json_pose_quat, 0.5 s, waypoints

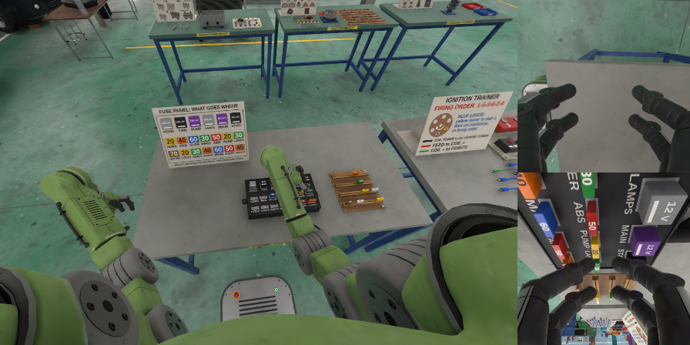R 490 -243 108, 0 -57 -82, 100 1 0, 17, tips 19 -17 146, 18 17 146, -18 16 146, -18 -17 146. L 416 463 130, 0 0 -100, 100 1 0, 60, tips 19 38 147, 18 -38 147, -18 -37 147, -18 38 146. Base. Head -7 56. Camera 104 -8 813, 55 -7 -83, -12 -99 0
{"right": {"position": [0.490, -0.243, 0.108], "rotation": [0.210, 0.672, 0.678, -0.209], "gripper": 0.017, "thumb": [0.019, -0.017, 0.146], "index": [0.018, 0.017, 0.146], "middle": [-0.018, 0.016, 0.146], "ring": [-0.018, -0.017, 0.146]}, "left": {"position": [0.416, 0.463, 0.130], "rotation": [0.000, -0.705, -0.709, 0.000], "gripper": 0.060, "thumb": [0.019, 0.038, 0.147], "index": [0.018, -0.038, 0.147], "middle": [-0.018, -0.037, 0.147], "ring": [-0.018, 0.038, 0.146]}, "base": [0.000, 0.000, 0.000], "head": [-0.121, 0.976]}

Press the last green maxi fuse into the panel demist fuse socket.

{"right": {"position": [0.505, -0.438, 0.102], "rotation": [0.214, 0.675, 0.673, -0.212], "thumb": [0.019, -0.016, 0.146], "middle": [-0.018, 0.017, 0.146], "ring": [-0.018, -0.016, 0.146]}, "left": {"rotation": [0.000, -0.705, -0.709, -0.001], "index": [0.018, -0.038, 0.146], "ring": [-0.018, 0.038, 0.147]}}
